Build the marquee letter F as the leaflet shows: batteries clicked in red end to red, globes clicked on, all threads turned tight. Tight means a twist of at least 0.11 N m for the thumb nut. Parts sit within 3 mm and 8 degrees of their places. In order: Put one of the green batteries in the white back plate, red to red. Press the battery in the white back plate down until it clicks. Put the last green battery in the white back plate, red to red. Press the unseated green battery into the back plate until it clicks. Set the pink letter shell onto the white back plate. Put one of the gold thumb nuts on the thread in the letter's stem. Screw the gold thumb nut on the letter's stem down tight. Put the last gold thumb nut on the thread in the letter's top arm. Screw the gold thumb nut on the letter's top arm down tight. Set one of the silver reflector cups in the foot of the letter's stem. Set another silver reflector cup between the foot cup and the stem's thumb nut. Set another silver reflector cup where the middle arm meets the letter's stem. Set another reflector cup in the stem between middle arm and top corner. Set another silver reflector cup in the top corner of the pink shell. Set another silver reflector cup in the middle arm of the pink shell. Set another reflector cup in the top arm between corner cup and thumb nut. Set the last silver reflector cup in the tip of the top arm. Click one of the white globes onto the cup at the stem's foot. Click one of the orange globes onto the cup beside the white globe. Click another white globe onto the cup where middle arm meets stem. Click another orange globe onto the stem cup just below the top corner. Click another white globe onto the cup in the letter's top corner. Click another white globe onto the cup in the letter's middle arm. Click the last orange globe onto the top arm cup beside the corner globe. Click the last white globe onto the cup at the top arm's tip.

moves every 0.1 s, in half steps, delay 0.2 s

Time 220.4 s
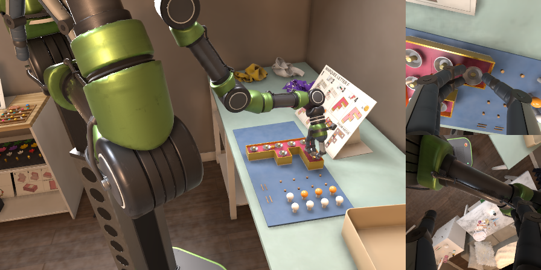C534 R445536356499600500589501455126t500425646i512574647m488574647e477560323 L598717518499600503525503403027t500523645i512479646m488479646e514637510

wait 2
Lt500493498i500506498m500507498
Lt500498499i500502499m500502499
Lt500501500i500499500m500499500
Lt500502500i500498500m500498500
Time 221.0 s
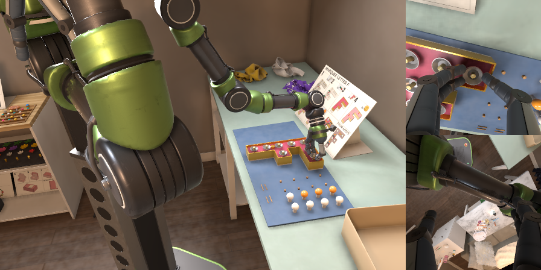C534 R445536356499600500589501455126t500425646i512574647m488574647e477560323 L598719518499600503525503403027t500523645i512479646m488479646e514637511

Lt500503500i500497500m500497500
Li500497500m500497500
Lt500503500i500497500
hold
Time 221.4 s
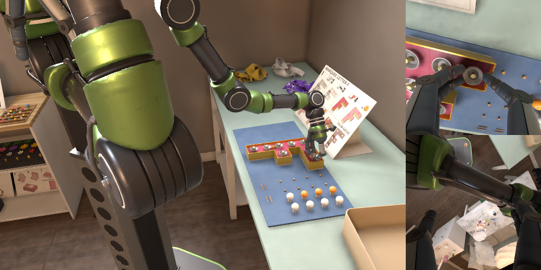C534 R445536356499600500589501455126t500425646i512574647m488574647e477560323 L598719518499600503525503403031t500525645i512478646m488477647e514637511

L498498499t500503500
L500486493t500503501
L502476480t500504501
L506476446
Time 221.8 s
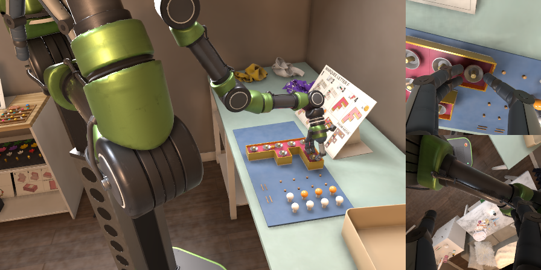C534 R445536356499600500589501455126t500425646i512574647m488574647e477560323 L598718518499600503525503403035t500526644i512475646m488475647e514637510

L511484412t500500501i500499500m500499500
L515494382t500499500
L518498368i500499500m500499500
L518500360498498499500m500499500
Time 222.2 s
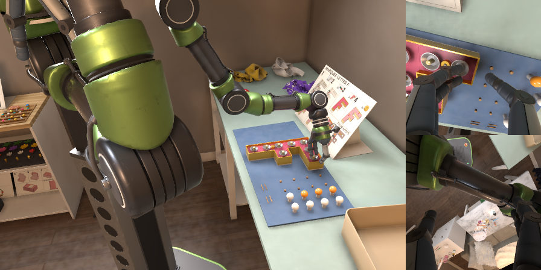C534 R445536356499600500589501455126t500425646i512574647m488574647e477560323 L599716506499600503525503403037t500528646i512474646m488474647e513638506

L519500359
L519500359i500499500
L518500360
L515502368
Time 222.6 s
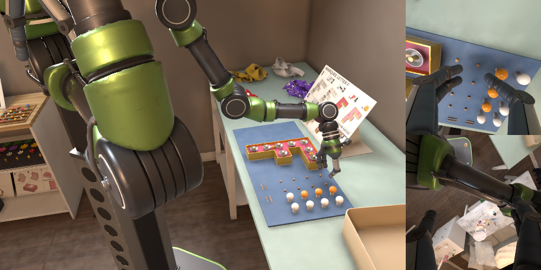C534 R445536356499600500589501455126t500425646i512574647m488574647e477560323 L602716483499600503526503404037t500528645i512474646m488473647e514637499

L514504383
L510504409
L507506435
L503504463
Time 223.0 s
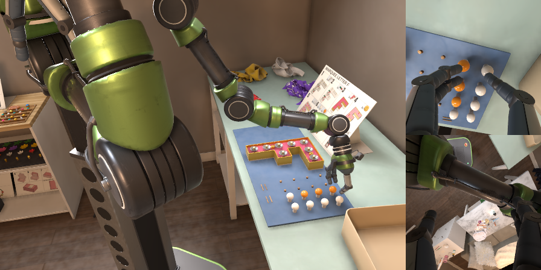C534 R445536356499600500589501455126t500425646i512574647m488574647e477560323 L604717463499600503526503404038t500528645i512473646m488473647e518635492

hold
hold
hold
hold
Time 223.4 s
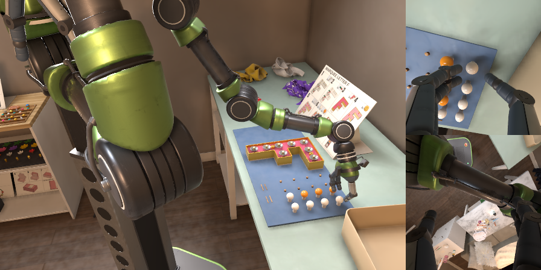C534 R445536356499600500589501455126t500425646i512574647m488574647e477560323 L605717458499600502526502404038t500528645i512473646m488473647e520634490

hold
hold
hold
L498498503
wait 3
L498520503501502498500t500496500i500504500m500504500
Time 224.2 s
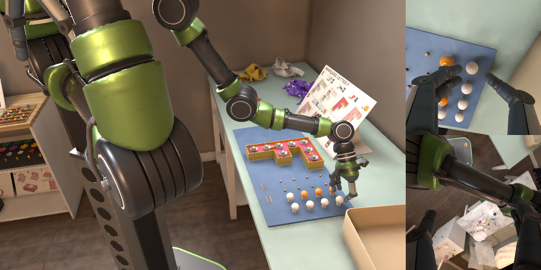C534 R445536356499600500589501455126t500425646i512574647m488574647e477560323 L605717458499600502526502404038t500528645i512473646m488473647e520634490

L498542503t500498500i500501500m500502500
L496548502t500494499i500504499m500505499
L499536502t500499500i500501500m500501500
L497520501t500496499i500503499m500504499
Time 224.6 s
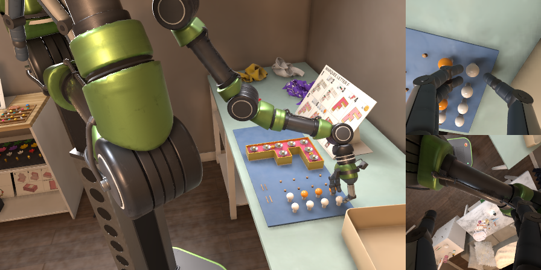C534 R445536356499600500589501455126t500425646i512574647m488574647e477560323 L605722459500600503525503403032t500525645i512475646m488476646e522633490

Lt500501501i500501501m500500501
Lt500498500i500501500m500502500
Lt500501501i500500501m500499501
Lm500499500
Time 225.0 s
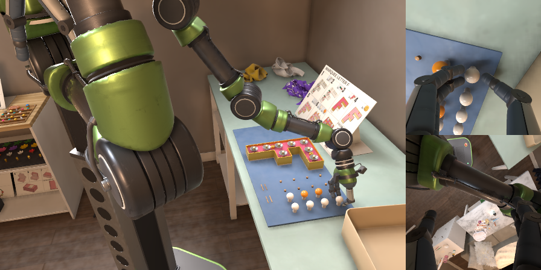C534 R445536356499600500589501455126t500425646i512574647m488574647e477560323 L605725459500600503525503403029t500523645i512477646m488478647e523632489

hold
Lt500495500i500505500m500505500
hold
Lt500495500i500505500m500505500
Lt500495500i500505500m500505500
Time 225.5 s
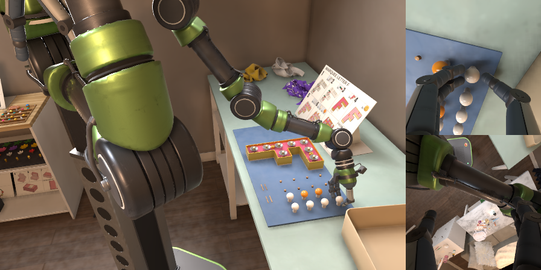C534 R445536356499600500589501455126t500425646i512574647m488574647e477560323 L605725459500600503525503403023t500520646i512480647m488480647e523632489

Lt500499500i500505500m500505500
Lt500499499i500501499m500501499
Lt500488495i500509497m500509497
Lt500476489i500517493m500516493
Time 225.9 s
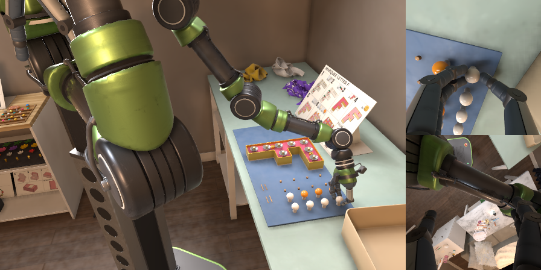C534 R445536356499600500589501455126t500425646i512574647m488574647e477560323 L605725459500600503525503403019t500519646i512483647m488483647e523632489

Lt500470484i500523490m500523490
hold
L499486502t500473486i500524489m500523489
L499464502t500474486
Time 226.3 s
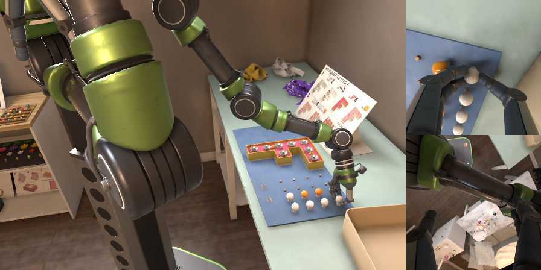C534 R445536356499600500589501455126t500425646i512574647m488574647e477560323 L605725459500600503525503403015t500515644i512483646m488484646e523632489

L485444519
L457434547500498500500
L427438580500496500500
L405450605500494500500
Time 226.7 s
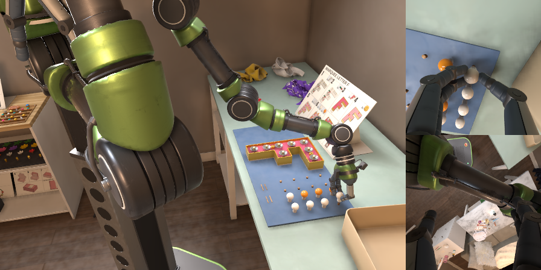C534 R445536356499600500589501455126t500425646i512574647m488574647e477560323 L603718461500600503526502403015t500515644i512483646m488484646e517636491

L393466619499494502500
L389476625
L388484627499496502500
L386488626502496501500
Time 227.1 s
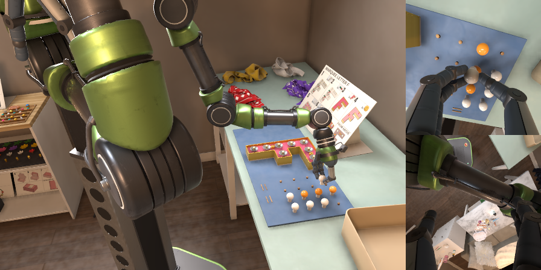C534 R445536356499600500589501455126t500425646i512574647m488574647e477560323 L588711479500600502528502404015t500515644i512483646m488484646e497643498

L386492626502496501500
L386494626502496501500
L385494628
L385496628501496503500
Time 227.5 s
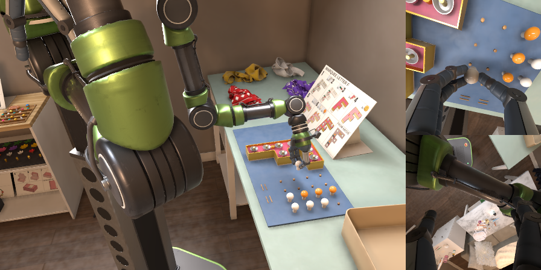C534 R445536356499600500589501455126t500425646i512574647m488574647e477560323 L571709500501600502531502405015t500515644i512483646m488484646e480646500

L385498628
L386498626501496503500
L392500620
L401500612502498501500
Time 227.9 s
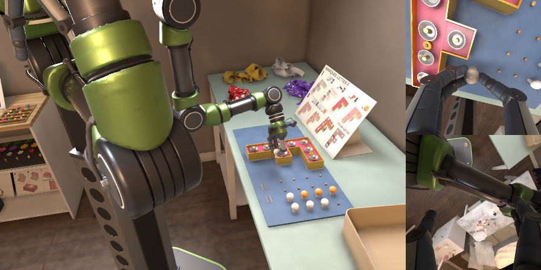C534 R445536356499600500589501455126t500425646i512574647m488574647e477560323 L553709520500600502532501405015t500515644i512483646m488484646e471646497

L416500595502498501500
L436500572t500475487m500524489
L457500547
L476500526
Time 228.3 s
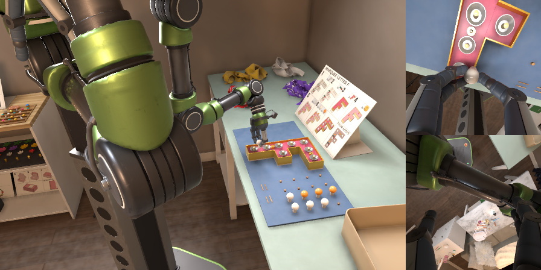C534 R445536356499600500589501455126t500425646i512574647m488574647e478560323 L539709537501600502534501406015t500515644i512483646m488484646e469646495

L489500512
hold
hold
hold
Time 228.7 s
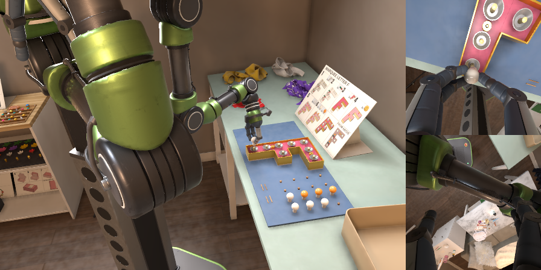C534 R445536356499600500589501455126t500425646i512574647m488574647e478560323 L537709540500600502534502406015t500515644i512483646m488484646e470646495

L497514501508500502500
L498528499511500504500
L498538499511500504500
L498540499
L498540499
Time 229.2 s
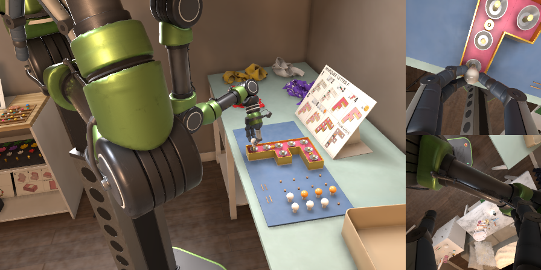C534 R445536356499600500589501455126t500425646i512574647m488574647e478560323 L537712540498600507534507406015t500515644i512483646m488484646e469646494

L497536501
L499530502
L497526501
L497526501t500473486i500523490m500522490
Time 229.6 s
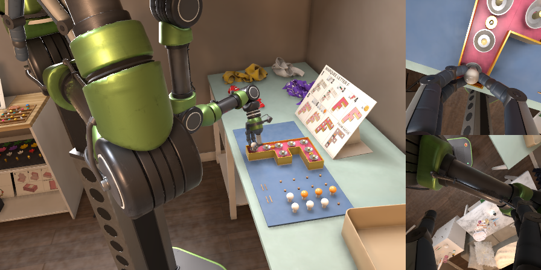C534 R445536355500600500589501455126t500425646i512574647m488574647e478560323 L537716539498600508534509406014t500515644i512483646m488484646e469646494

L496522502
L496514502
L496502502
L496496502
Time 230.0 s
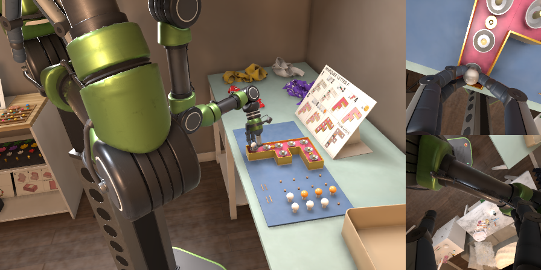C534 R444536355500600500589501455126t500425646i512574647m488574647e478560323 L537717539498600509534509406014t500514643i512483646m488484646e469646494

L496490502
hold
hold
hold
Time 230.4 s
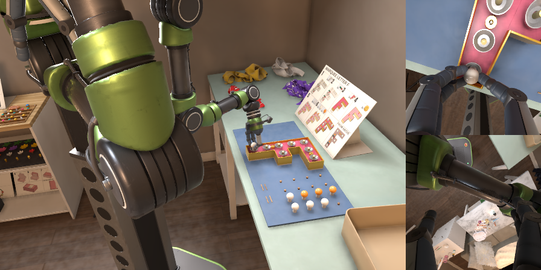C534 R445536356499600500589501455126t500425646i512574647m488574647e477560323 L537716540498600508534509406015t500515643i512483646m488484646e469646494

hold
hold
hold
L499500502t500478490i500519493m500519493
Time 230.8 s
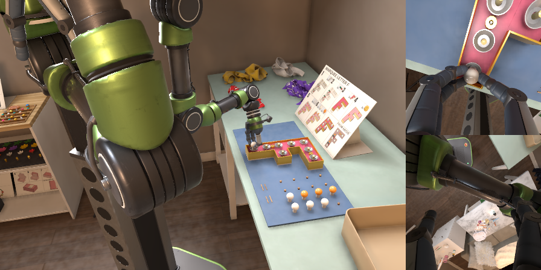C534 R445536356499600500589501455126t500425646i512574647m488574647e477560323 L536716540498600508534508406015t500515643i512483646m488484646e469646494

L499504502t500491497i500507498m500507498
Lt500501500i500499500m500499500
L499496502t500502500i500498500m500498500
L499476502t500503500i500497500m500497500
L502454497t500503499i500497499m500497499
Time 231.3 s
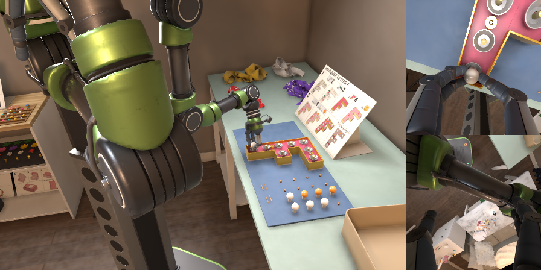C534 R445536356499600500589501455126t500425646i512574647m488574647e477560323 L536716540498600508534508406017t500516644i512482647m488482647e469646494

L516440479
L536440454498498499500t500503501i500498500m500498500
L561458422498496499500t500503502
L583480395497494498500t500503502m500498501
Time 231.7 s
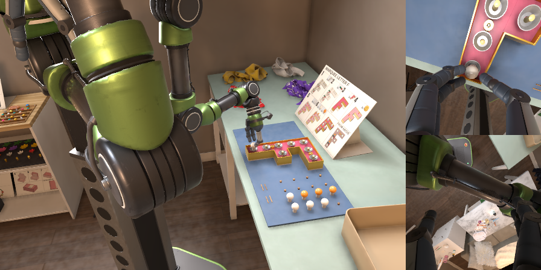C534 R445536356499600500589501455126t500425646i512574647m488574647e478560323 L538709538498600508534509406024t500520643i512478646m488479646e468646494

L597496378t500502501
L601504371494496499500
L602508370494496499500t500501500
L604510371
